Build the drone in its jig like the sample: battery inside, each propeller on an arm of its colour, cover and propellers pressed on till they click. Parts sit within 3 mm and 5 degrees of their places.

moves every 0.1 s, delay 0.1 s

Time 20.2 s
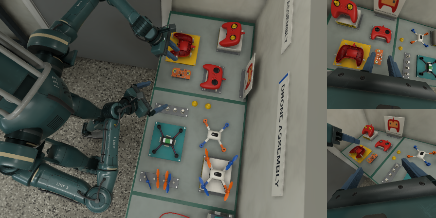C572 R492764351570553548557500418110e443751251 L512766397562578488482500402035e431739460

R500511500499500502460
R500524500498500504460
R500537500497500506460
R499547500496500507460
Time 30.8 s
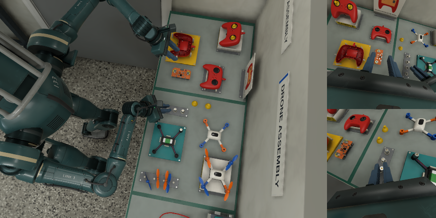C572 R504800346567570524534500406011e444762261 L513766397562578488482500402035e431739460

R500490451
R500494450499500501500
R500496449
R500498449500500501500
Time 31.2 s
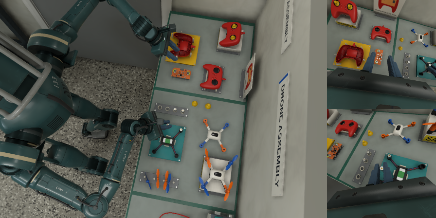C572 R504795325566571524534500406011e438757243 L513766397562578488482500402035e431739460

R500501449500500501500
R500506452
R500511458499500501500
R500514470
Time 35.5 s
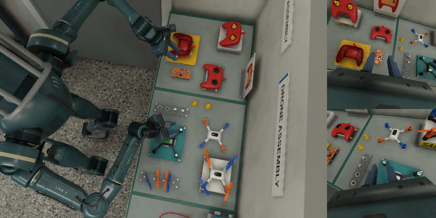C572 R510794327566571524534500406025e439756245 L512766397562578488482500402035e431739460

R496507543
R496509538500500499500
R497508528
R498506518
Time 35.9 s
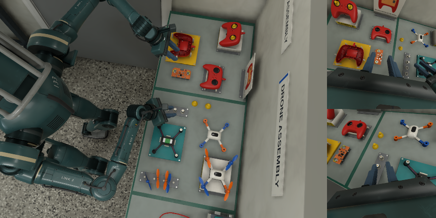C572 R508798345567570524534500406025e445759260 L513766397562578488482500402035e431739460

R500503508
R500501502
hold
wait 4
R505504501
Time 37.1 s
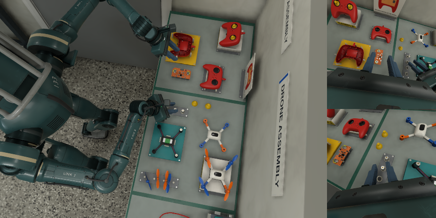C572 R511802349567570524534500406025e446761266 L513767397562578488482500402035e431739460

R502512500
R500507500
hold
hold
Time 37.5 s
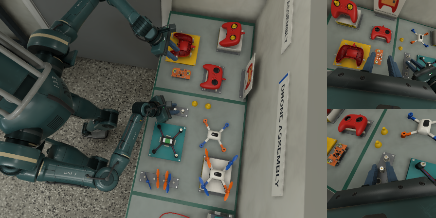C572 R512807349567570524534500406025e445763268 L513766397562578488482500402035e431739460

R500500500
hold
hold
R500500500500500500484
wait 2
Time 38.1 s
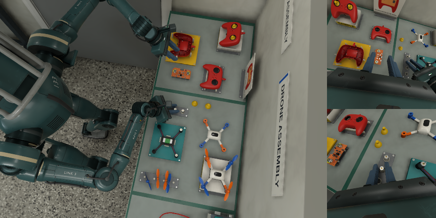C572 R512807349567570524534500406014e445763268 L512766397562578488482500402035e431739460

hold
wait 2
R497491498
R493481494
R482477485
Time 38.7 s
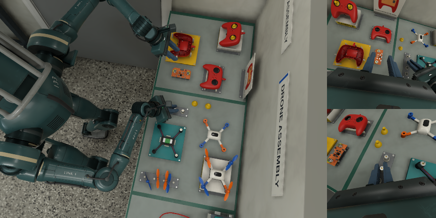C572 R512805349567570524534500406011e445763267 L513767397562578488482500402035e431739460

R472478476500500501500
R465484470
R462490469499500502500
R463498470
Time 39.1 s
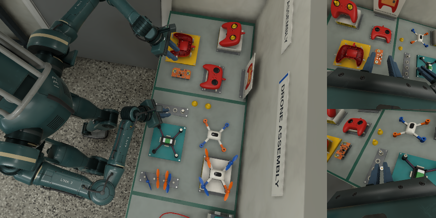C572 R501796339567570524534500406011e443759254 L513766397562578488482500402035e431739460

R466505472
R475511479500500501500
R486512488
R493509495
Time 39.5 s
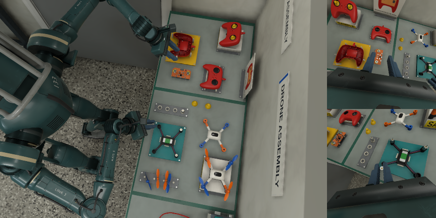C572 R487797327566571524534500406011e436760241 L512766397562578488482500402035e431739460

R498503499500500501500
hold
hold
hold
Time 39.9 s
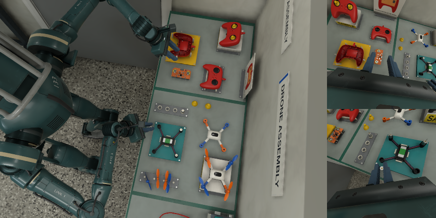C572 R485799326565572524534500406011e435761239 L513766397562578488482500402035e431739460

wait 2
R509501503
R517501506
R520501507
R518503506
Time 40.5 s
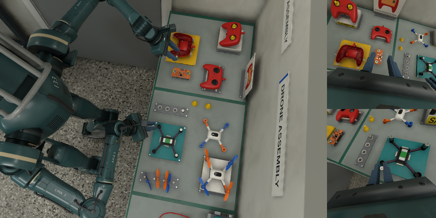C572 R489800328565572524534500406011e436760241 L512766397562578488482500402035e431739460

R511506504
R504510501
R501511501
R500510500
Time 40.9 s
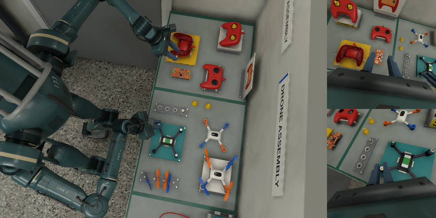C572 R494802329565572524534500406011e438761244 L513766397562578488482500402035e431739460

R500506500
hold
hold
R499501500499500500514
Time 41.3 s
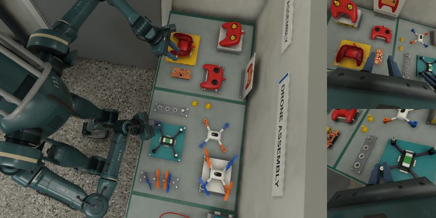C572 R494805329565572524534500406011e437763245 L512766397562578488482500402035e431739460

hold
R500501500500500500500
hold
hold
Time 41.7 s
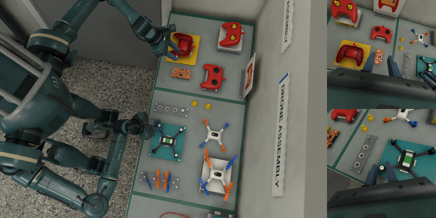C572 R494805329565572523534500406025e437763245 L512766397562578488482500402035e431739460

hold
R500491500
R502483502500501500500
R512482509500504500500
R524486517500508499500
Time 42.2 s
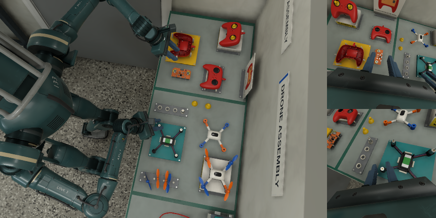C572 R494801330565572523534500406025e438761245 L512766397562578488482500402035e431739460

R531491523500510499500
R533496525500511499500
R531500524500511498500
R528503521500510498500
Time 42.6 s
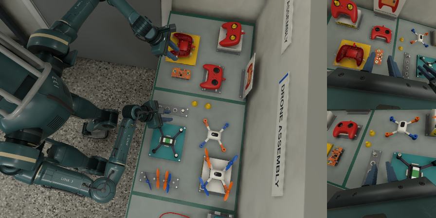C572 R507797339568572514520500402025e445759261 L512766397562578488482500402035e431739460

R521505515501507499500
R513505510501504499500
R506503505500502499500
hold
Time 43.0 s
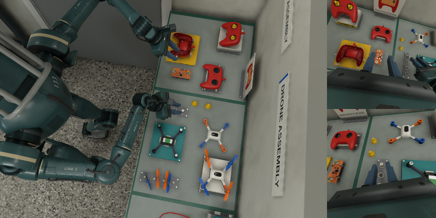C572 R516799346571571506509500400025e447760274 L513766397562578488482500402035e431739460

hold
hold
hold
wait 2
R505503500
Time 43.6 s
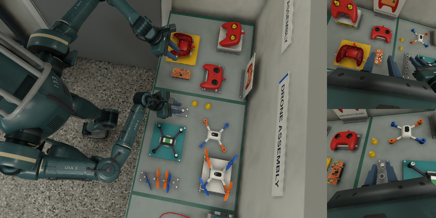C572 R516799347571570506508500400025e447760275 L512766397562578488482500402035e431739460

R510507500
R511510501
R509511501
R505512500
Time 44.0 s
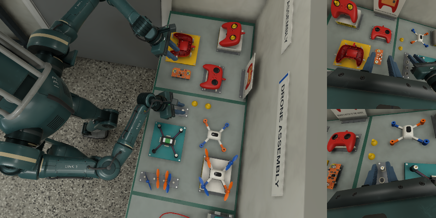C572 R520803347571570506508500400025e447760277 L513766397562578488482500402035e431739460

R502512500
R500507500
hold
hold
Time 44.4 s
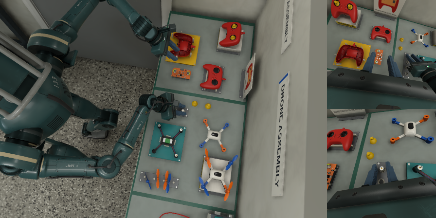C572 R521806347571570506508500400025e446762278 L512766397562578488482500402035e431739460

R500500500500500500484
hold
hold
hold
hold
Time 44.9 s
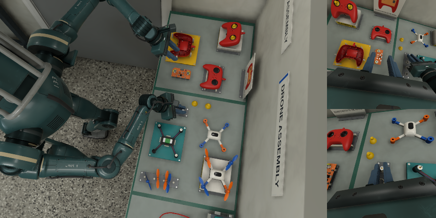C572 R521806347571570506508500400012e446762278 L512766397562578488482500402035e431739460

hold
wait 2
R498491498
R495482494
R487478484
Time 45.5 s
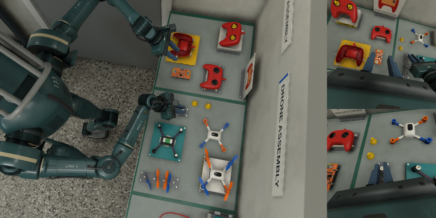C572 R521804347571570506508500400011e447762278 L513767397562578488482500402035e431739460

R479479476500500501500
R473483470
R470488466500500501500
R469492464
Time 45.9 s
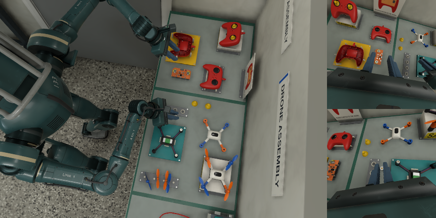C572 R511795335571571506508500400011e446759264 L513766397562578488482500402035e431739460

R468495464500500501500
R467497464
R468499464
R468501464500501501500
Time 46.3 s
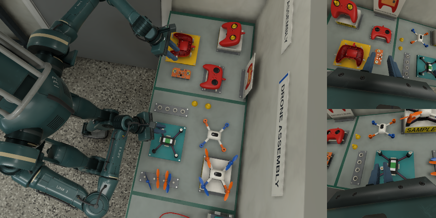C572 R496793319570571506509500400011e439758246 L513766397562578488482500402035e431739460

R468504465
R471509468500500502500
R475513472
R481513480
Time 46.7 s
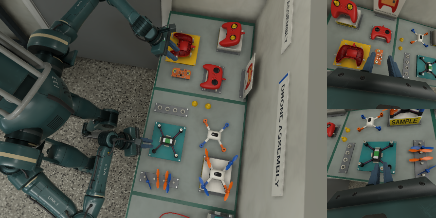C572 R483795304569572506509500400011e429758230 L512766397562578488482500402035e431739460

R488511488
R495507494
hold
hold
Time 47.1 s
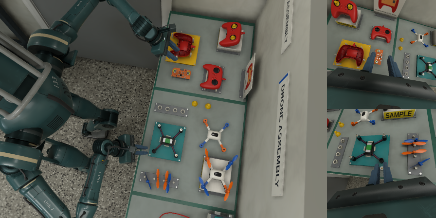C572 R479799300569572506508500400011e422760224 L513766397562578488482500402035e431739460

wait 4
R509500501
R518501502
R520502503
R518503503
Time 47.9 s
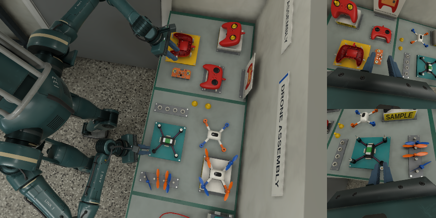C572 R483799300569572506508500400011e423760225 L512766397562578488482500402035e431739460

R512506501
R505509500
R501511500
R499510500
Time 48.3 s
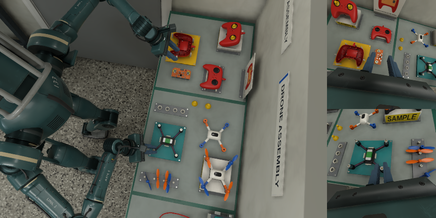C572 R489802301569572506508500400011e425761227 L513766397562578488482500402035e431739460

R499510500
R500507500499500501497
hold
hold
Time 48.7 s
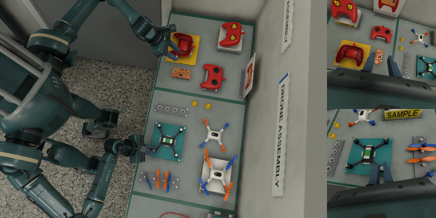C572 R489805301569573506508500400011e425762227 L513767397562578488482500402035e431739460

R500500500
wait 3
R500500500500500500514
hold
hold
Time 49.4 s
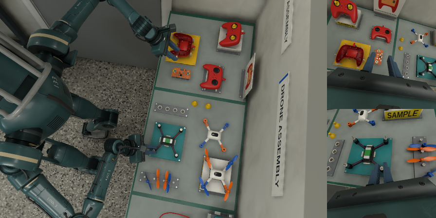C572 R488805301569573505508499400014e425762228 L513766397562578488482500402035e431739460

hold
hold
hold
R500491500 L504504490500500500527
R500482497 L509509479500500499500
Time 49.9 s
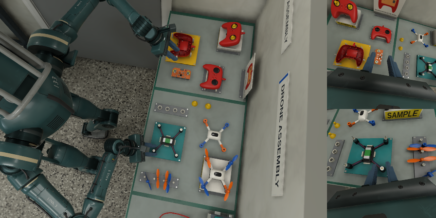C572 R488805301569573505508499400025e425762228 L513767397562578488482500402035e431739460

R499482483 L515514469500500498500
R499484469 L519517461500500498500
R499487460 L520519456500500498500
R499489457 L520519455499500497500e532507467
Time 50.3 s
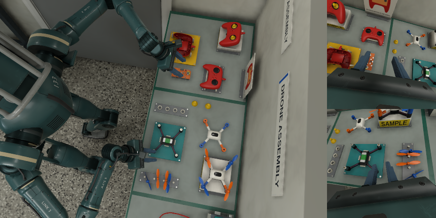C572 R488797291569572505508499400025e421757222 L520773381563576488482500402062e442742452

R498489455 L521520455499500497500e529508466
R498490455 L521519455500501497500e528509462
R498491455 L520519455500501497500e525509461
R499491455 L521519456499500497500
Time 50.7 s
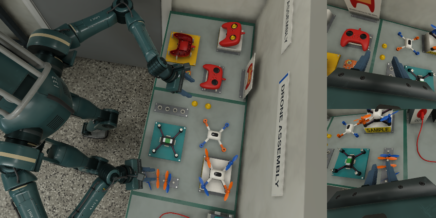C572 R488792272569572506509500400025e405751211 L530782361566574487481500402062e456745436

R499492458 L521519456499500497500
R499494462 L521519455499501497500
R499497471 L521519455
R499499482 L521519456500500498500
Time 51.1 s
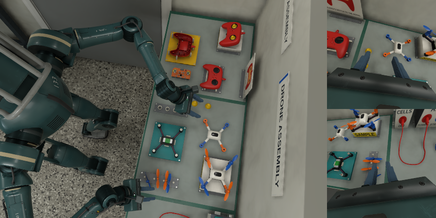C572 R487789254569572506508500400025e391747205 L539791341569571486480500402062e465750418

R500500491 L520518458500500497500
L518517461499500497500
R500500500 L514512471
L509508481
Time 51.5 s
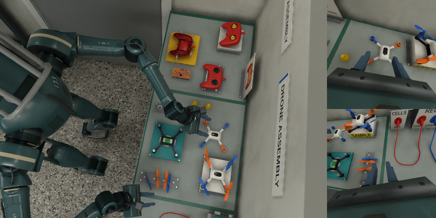C572 R487789250569572506508500400025e388746204 L548799323571569486481500402062e468755396

L505504491500501499500
hold
hold
hold
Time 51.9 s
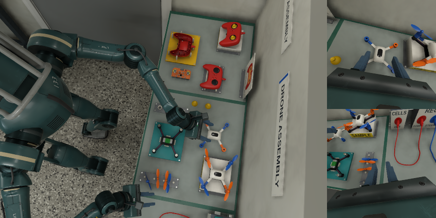C572 R487789251569572506508500400025e388746204 L550800320572568485480500402062e468756390

hold
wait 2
L509504499500499500500
L517508498
L517513498499499500500
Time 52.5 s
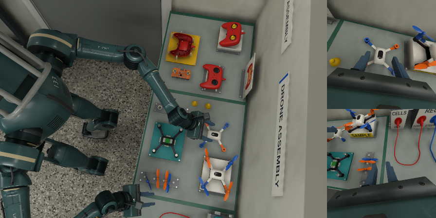C572 R487789251569572506508500400025e388746204 L552801320572568486481500402062e468756388

L514515499
L508516499500499500500
L502515499
L500509500
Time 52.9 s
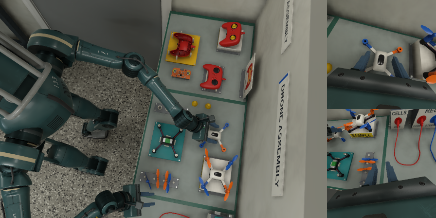C572 R487789251569572506508500400025e388746204 L557808319572569487482500402062e467759381

hold
hold
hold
L500500500500500500461
hold
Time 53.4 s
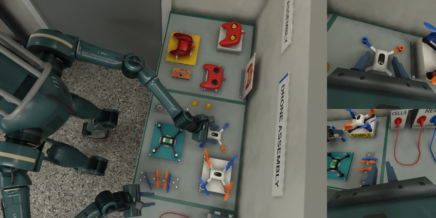C572 R487789251569572506508500400025e388746204 L557810319572568487482500402062e466760380

hold
hold
hold
hold
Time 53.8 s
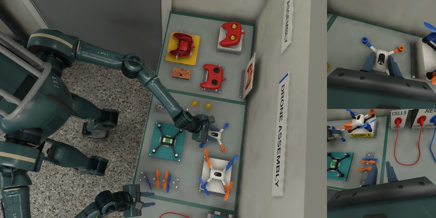C572 R487789251569572506508500400025e388746204 L557810320572568487482500402036e466760380

hold
hold
L499490500
L498478500
L495466500
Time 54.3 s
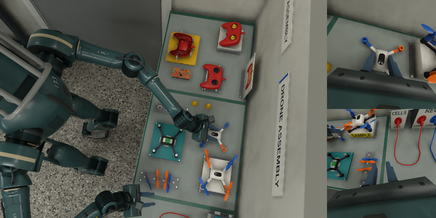C572 R487789251569572506508500400025e388746204 L557806319572568487482500402036e466759381

L492459499
L490454499
L487453499e505474512
L480458499
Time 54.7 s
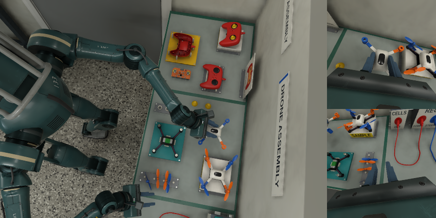C572 R487789251569572506508500400025e388746204 L553788319572568487482500402036e469752386

L471467498500501500500
L462483497
L455496497
L451504497
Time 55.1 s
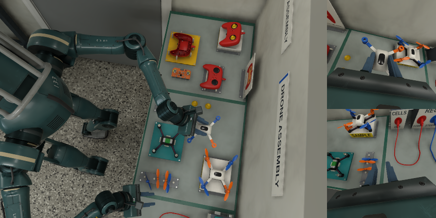C572 R487789251569572506508500400025e388746204 L539776318572568486481499402036e470744394

L451508497
L452512496500501500500
L452516496
L453519496
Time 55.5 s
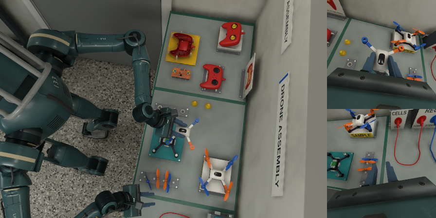C572 R487789251569572506508500400025e388746204 L517779316572568485480499402036e469746399

L457522496
L465528497501501501500
L474531498
L483527498
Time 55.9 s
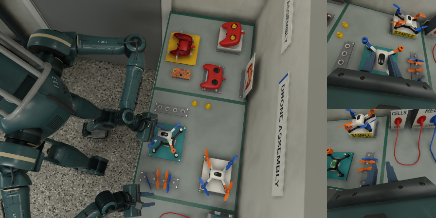C572 R487789251569572506508500400025e388746204 L500790314572568485479500402036e469753398

L490519499e499506499
L495509500e500501501
L499502500
hold
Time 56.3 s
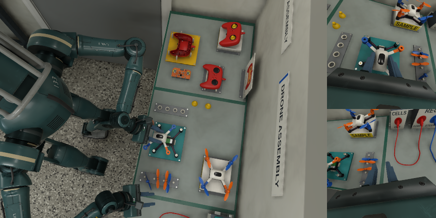C572 R487789251569572506508500400025e388746204 L496797314572568485479500402036e468756396

hold
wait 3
L510500497
L519500495500499500500
L520502496
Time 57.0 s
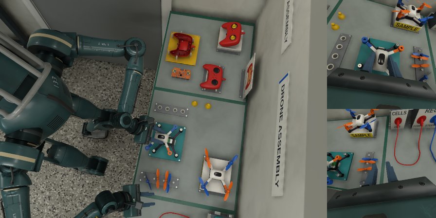C572 R487789251569572506508500400025e388746204 L499797313572568485480500402036e468756396

L516505497500499500500
L509509498
L503512499
L500512500
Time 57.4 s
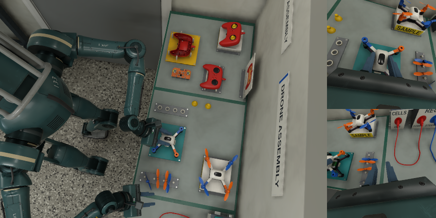C572 R487789251569572506508500400025e388746204 L505800312571569486481500402036e468757395

L500511500
L499507500
hold
hold
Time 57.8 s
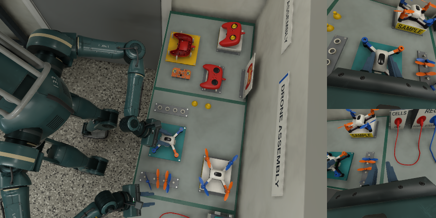C572 R487788251569572506508500400025e388746204 L505802312572568486481500402036e467759395

L500506500500500501500
hold
hold
L501495500
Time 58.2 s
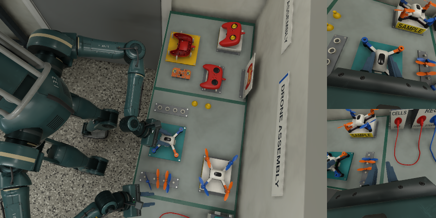C572 R487789251569572506508500400025e388746204 L504803312572568486481500402036e467759395

L498481500
L489477502
L481482505
L481493505
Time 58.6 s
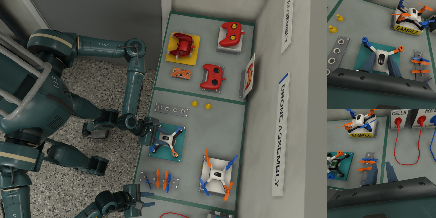C572 R487789251569572506508500400025e388746204 L501796313572568486481500402036e468757395

L486504503
L492506501
hold
L500501500
